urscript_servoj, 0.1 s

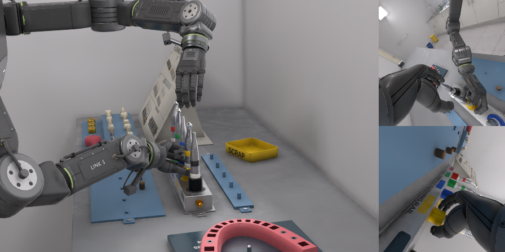R joints 18 33 -47 105 12 -22 -50, 541 -66 56, 91 -2 -40, 2 100 0, 40, tips 13 12 104, 20 65 105, 6 66 105, -8 34 55, -18 32 50. L joints 92 8 -93 60 126 -71 -67, 538 -70 224, 0 0 -100, 37 93 0, 47, tips 13 -9 104, 18 -69 106, 3 -69 105, -11 -69 102, -23 -71 91. Torso joints 809. Base. Camera 329 -1433 514, 15 96 -25, 99 -16 -3
servoj([0.3056, 0.5838, -0.8223, 1.8318, 0.2101, -0.3873, -0.8801]) # right
rq_move(127) # right
set_thumb([0.013, 0.012, 0.104]) # right
set_index([0.020, 0.065, 0.105]) # right
set_middle([0.006, 0.066, 0.105]) # right
set_ring([-0.008, 0.034, 0.055]) # right
set_little([-0.018, 0.032, 0.050]) # right
servoj([1.5989, 0.1421, -1.6289, 1.0409, 2.2050, -1.2413, -1.1662]) # left
rq_move(106) # left
set_thumb([0.013, -0.009, 0.104]) # left
set_index([0.018, -0.069, 0.106]) # left
set_middle([0.003, -0.069, 0.105]) # left
set_ring([-0.011, -0.069, 0.102]) # left
set_little([-0.023, -0.071, 0.091]) # left
set_torso([0.809])
set_base([0.000, 0.000, 0.0000])

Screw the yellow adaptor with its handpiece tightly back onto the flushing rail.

servoj([0.4278, 0.6838, -0.9590, 1.8042, 0.3651, -0.2896, -0.9109]) # right
rq_move(126) # right
set_thumb([0.013, 0.013, 0.104]) # right
set_index([0.019, 0.066, 0.105]) # right
servoj([1.5995, 0.1435, -1.6289, 1.0433, 2.2051, -1.2411, -1.1651]) # left
rq_move(105) # left
set_thumb([0.012, -0.010, 0.104]) # left
set_little([-0.023, -0.071, 0.092]) # left
